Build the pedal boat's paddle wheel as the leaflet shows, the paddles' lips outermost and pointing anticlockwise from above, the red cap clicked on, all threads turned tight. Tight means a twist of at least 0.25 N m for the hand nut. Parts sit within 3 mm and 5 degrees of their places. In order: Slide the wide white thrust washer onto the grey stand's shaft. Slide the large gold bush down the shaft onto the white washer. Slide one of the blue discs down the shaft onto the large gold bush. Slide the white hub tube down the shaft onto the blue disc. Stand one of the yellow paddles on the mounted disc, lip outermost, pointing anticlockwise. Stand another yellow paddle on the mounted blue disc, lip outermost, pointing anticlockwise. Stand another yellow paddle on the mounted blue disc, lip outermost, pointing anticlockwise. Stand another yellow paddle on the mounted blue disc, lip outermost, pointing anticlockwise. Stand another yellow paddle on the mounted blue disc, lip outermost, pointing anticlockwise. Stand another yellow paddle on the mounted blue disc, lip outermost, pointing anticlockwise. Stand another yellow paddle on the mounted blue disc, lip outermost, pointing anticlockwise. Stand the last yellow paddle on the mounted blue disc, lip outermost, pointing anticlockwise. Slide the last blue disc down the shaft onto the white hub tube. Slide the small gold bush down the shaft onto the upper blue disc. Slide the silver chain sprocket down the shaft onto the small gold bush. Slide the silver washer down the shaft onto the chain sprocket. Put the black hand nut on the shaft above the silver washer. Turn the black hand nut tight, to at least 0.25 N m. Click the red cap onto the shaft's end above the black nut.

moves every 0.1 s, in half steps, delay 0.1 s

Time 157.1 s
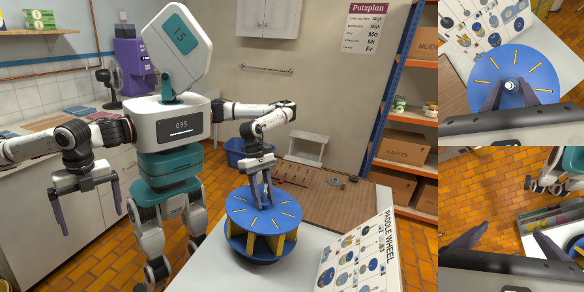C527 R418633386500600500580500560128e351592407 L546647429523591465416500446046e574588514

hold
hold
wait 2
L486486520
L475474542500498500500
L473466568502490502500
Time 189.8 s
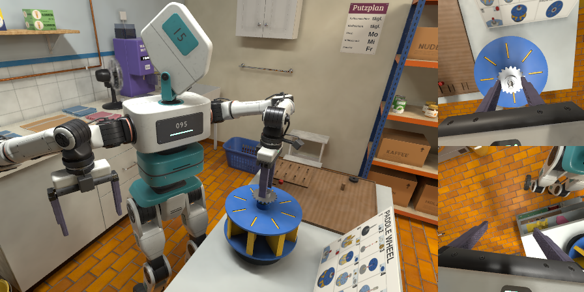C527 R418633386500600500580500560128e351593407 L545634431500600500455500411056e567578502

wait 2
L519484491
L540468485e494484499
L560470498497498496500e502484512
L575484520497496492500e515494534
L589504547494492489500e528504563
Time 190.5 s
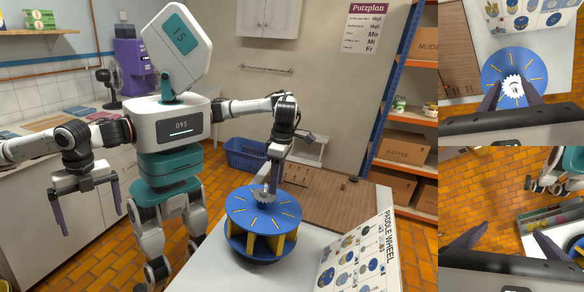C527 R418633386500600500580500560128e351592407 L555628430502600499456500410056e567575503

L593520566492490485500e536512586
L595528574492490483500e533518595
L595528576494490483511e525520596
L593530579494490483500
L593530579493490481500
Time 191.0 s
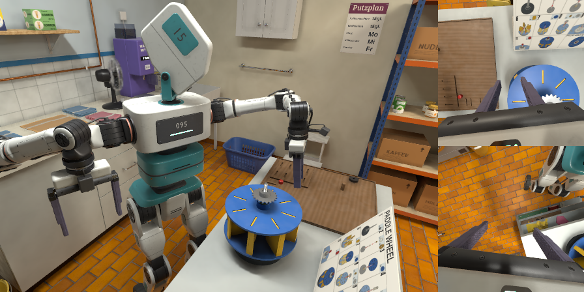C527 R418633386500600500580500560128e351593407 L580634449516598493464499407056e575579525

L591532581495488480500
L589532581496488482500
L587534581496490482500
L588536583496490482500e488526580
L588536583495490480500e484524575
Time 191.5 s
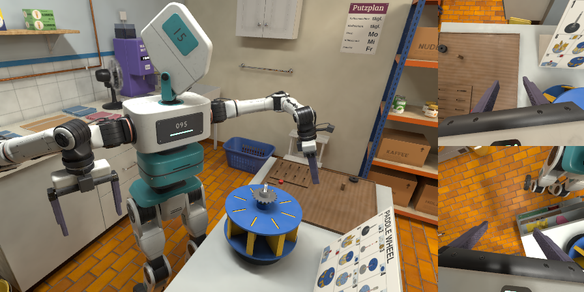C527 R418633386500600500580500560128e351593407 L605643471534594490473500404067e576588550

L588534583495490480500e479522571
L588534583498488482500
L590532583497488480500
L590532583497490480500
L588532583497490480500
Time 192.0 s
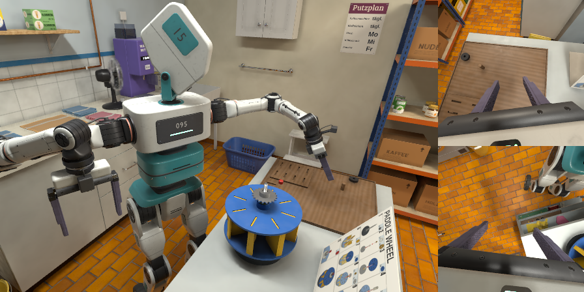C527 R418633386500600500580500560128e351593407 L629653494551586492483500401067e570594569

L588532585497490480500
L588532583497488480500
L590532583497488480500
L589532581497490480500
L588534583499490480500
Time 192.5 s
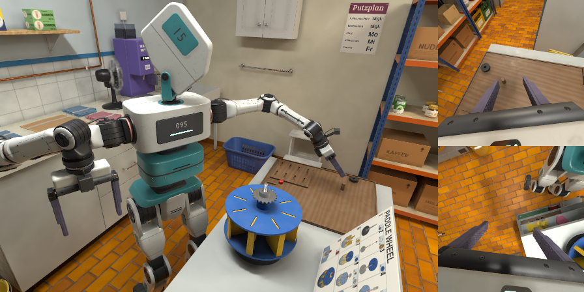C527 R418633386500600500580500560128e351593407 L654662517566575496493500400067e565598579

L587536581499490480500
L587536579499490480500
L585534576500490482500
L570536557500492488500
L553538537499496492500
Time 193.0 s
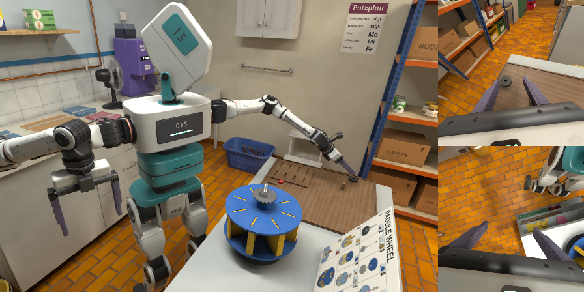C527 R418633386500600500580500560128e351593407 L677671539577563502503501400067e566600577

L535534518e522504465
L521526505
L512514498
L506512499
hold
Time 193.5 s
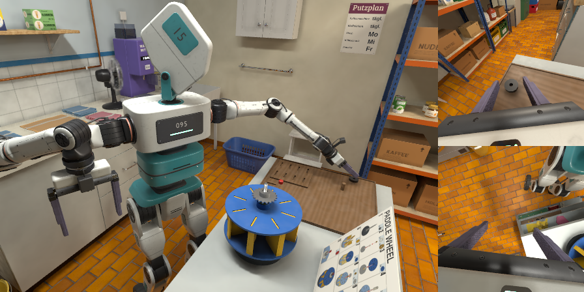C527 R418633386500600500580500560128e351592407 L684679543579562503503500400067e571601569

hold
hold
L502506502500506500500
L504512501500514500500
L506518501500522500500
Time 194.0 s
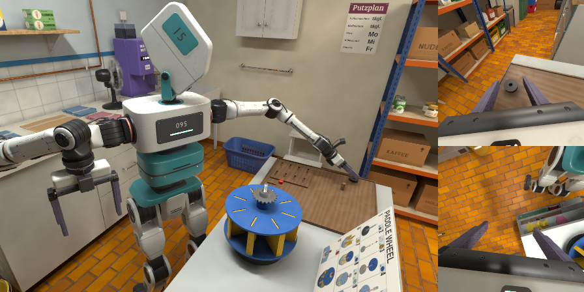C527 R418633386500600500580500560128e351592407 L685680543579562500500500400067e571602568

L510520501500524500500
L512522500500518500500
L514524500500510500500e507516473
L512524502e508520471
L512518500500500500460e507516475
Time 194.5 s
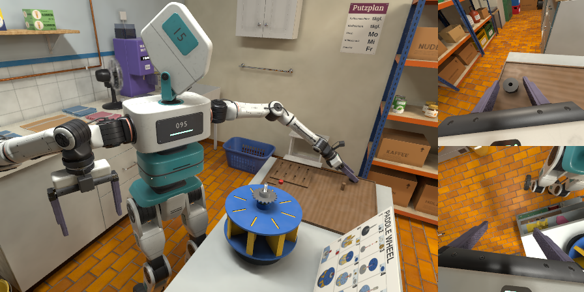C527 R418633386500600500580500560128e351592407 L687686543578562488485500401067e572604564

Re502500500 L510510499500500500460e504516483
Re500498500 L506508499500500500460e501514492
L502504502e497508494
L500502500500500500460
L500502502500500500490
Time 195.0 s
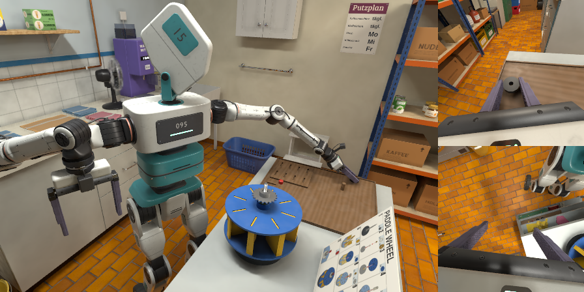C527 R418632386500600500580500560128e351592407 L689688543578561488485500401044e573607561

L500500500500500500490
L500500500500500502490
hold
L500500500500500500500
hold
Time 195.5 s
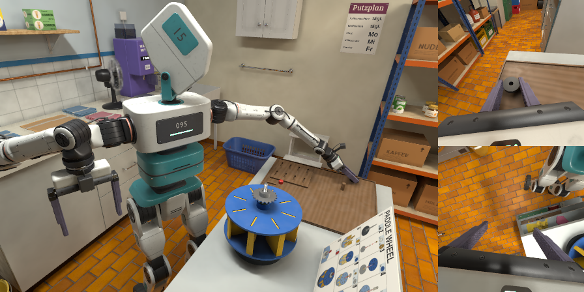C527 R418633386500600500580500560128e351592407 L689688543578562488485500401043e573608561

hold
L496488497
L489474491
L486466488
L477464481500500500500
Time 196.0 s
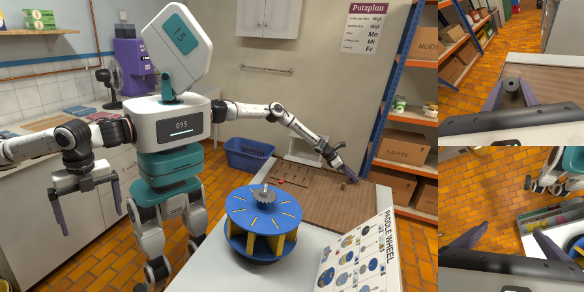C527 R418633386500600500580500560128e351592407 L688685542578562488485500401043e572605563

L461464467
L452460458
L441456449500504500500
L427450435500510500500
L417444424500514500500
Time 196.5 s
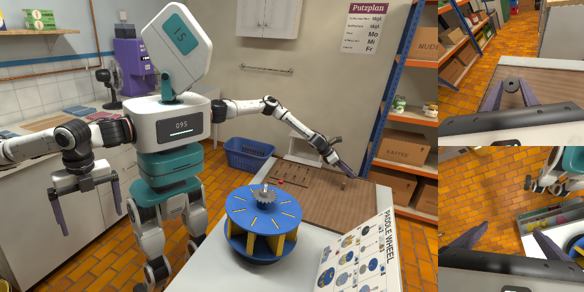C527 R418633386500600500580500560128e351592407 L675674531578562487483500401043e567600576

L413444421500516500500
L411446419500518500500
L409450419500518502500
L409454419500518502500
L406456418500518502500e491504507
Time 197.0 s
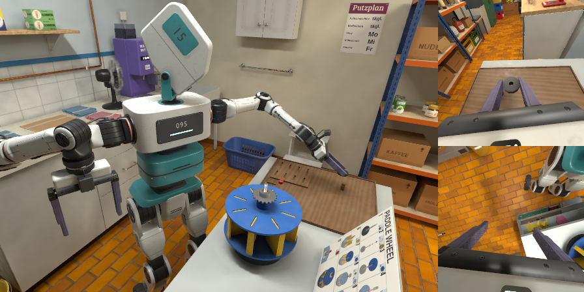C527 R418633386500600500580500560128e351592407 L651658510575561476469500405043e560598586

L406460418500518502500e498504500
L404462416500520502500e505502493
L404460416500520502500e508498487
L404460418500518502500e517498480
L404458418500518500500
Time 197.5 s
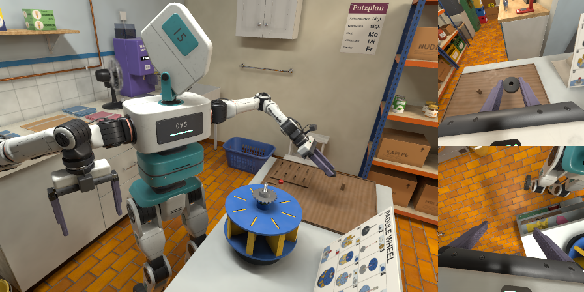C527 R418632386500600500580500560128e351592407 L626646488570561464454500411043e560598586

L405454420500518500500
L405450424500518502500
L405446426500518502500
L405444426500518500500e534480437
Re500502500 L406444428500518500500e535472429
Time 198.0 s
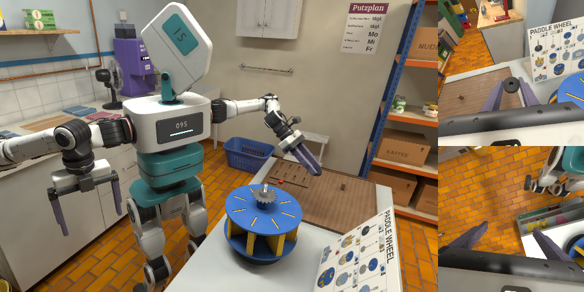C527 R418633386500600500580500560128e351592407 L599632467563562453440500420043e567597575

L406444430500518500500e530464421
L406448430500518500500e527466412
L402452428500518500500e521460402
L398462429500516502500
L396468429500512500500
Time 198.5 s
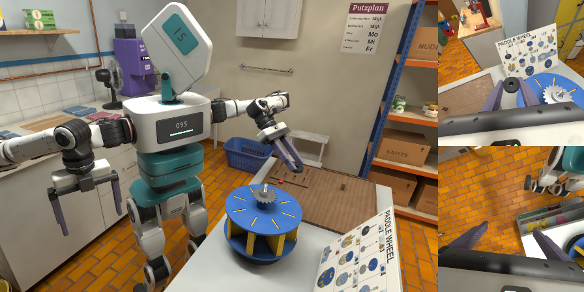C527 R418633386500600500580500560128e351592407 L573618447555562443428500431043e576587552

L394480431500508500500e493450372
L403490438e480452376
L421498450e476466398
L445510465
L474520483
